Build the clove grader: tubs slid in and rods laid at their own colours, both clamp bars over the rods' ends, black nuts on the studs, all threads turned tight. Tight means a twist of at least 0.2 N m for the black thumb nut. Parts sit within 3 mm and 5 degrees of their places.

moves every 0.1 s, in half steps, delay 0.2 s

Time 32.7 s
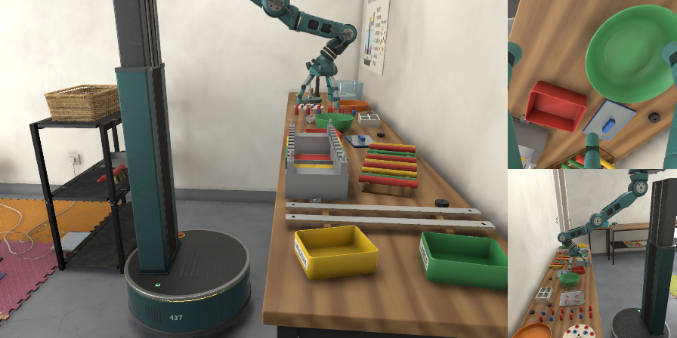C519 R563558602500600500600500495148t500416653i573542653m427542653e519475604

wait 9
R500500500500498500500
R503500501501490497500t500506500i495497500m505497500
R507500502501480496500t500512500i490494500m510494500
R509502501500466494500t500511500i490494500m510494500
R511502503502456493500t500509500i491495500m509495500
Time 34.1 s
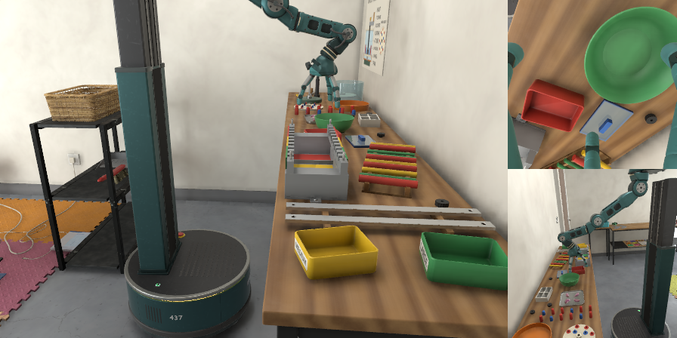C519 R563559602502600500600498506134t500425653i565538653m435538653e518477604

R509500503502448493500t500506500i491495500m509495500
R507496502501446496500t500505500i491495500m509495500
R501496502497446499500t500505500i491495500m509495500
R498494501496446499500t500507500i491495500m509495500
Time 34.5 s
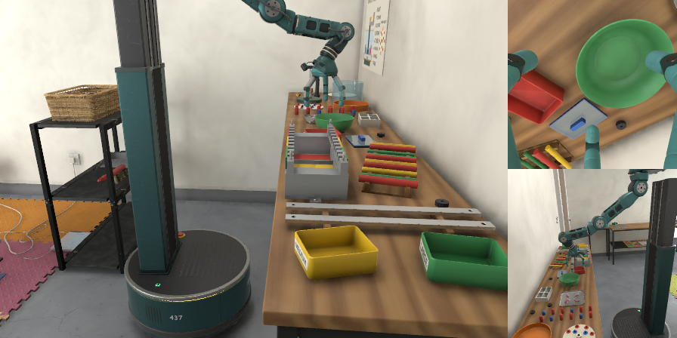C519 R565558603505600503592494538114t500432653i556532653m444532653e515481607

R493492498497448503500t500508500i491495500m509495500
R489488497495452506500t500508500i490494500m510494500
R489488499495460506500t500508500i490494500m510494500
R491492499495472504500t500508500i490494500m510494500
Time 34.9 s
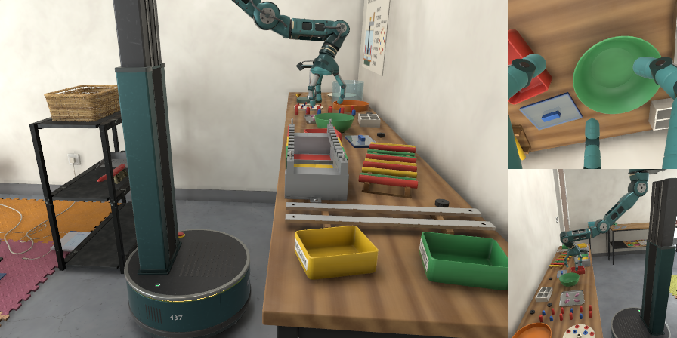C519 R564556602502600501568498573089t500442653i544525653m456525653e510487610

R495496497497486503500t500508500i490494500m510494500
Rt500509500i489494500m511494500
R502500499500500500500t500512500i489494500m511494500
Rt500512500i489493500m511493500
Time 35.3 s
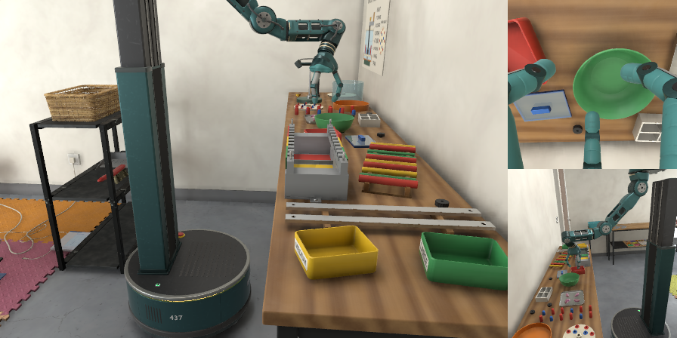C519 R562555602500600500561500579067t500451653i533519653m467519653e508488611

Rt500513500i489493500m511493500
Rt500513499i490494499m510494499
Rt500513499i494497499m506497499
Rt500513500i497498500m503498500
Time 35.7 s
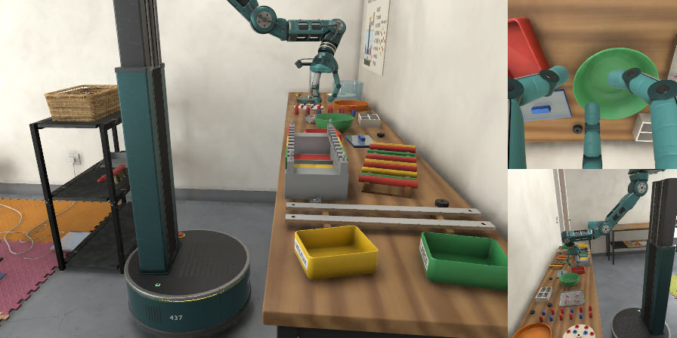C519 R563555602500600500561500579036t500467653i520512653m480512653e508488611

Rt500503499i494496498m506496498 B500500498
Rt500501500i499500500m501500500 B500500493
Rt500503500 B500500486
Rt500510497i492495496m508495496 B500500480
